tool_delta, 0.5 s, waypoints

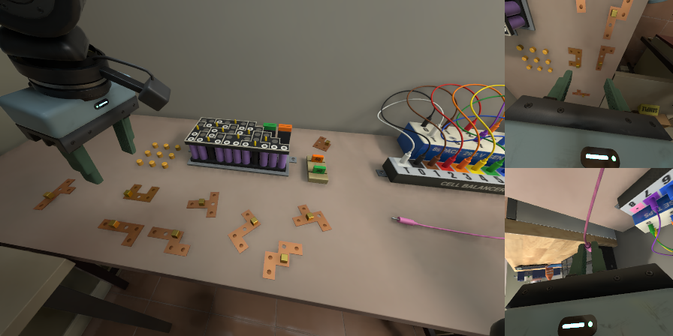R 701 202 136, 56 71 42, -61 1 80, 11. L -222 187 211, -25 97 7, -25 0 -97, 60. Base. Camera 1168, 0 70 72, 100 0 0

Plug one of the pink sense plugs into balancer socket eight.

R500498502501500501489 L500500500 B500500500
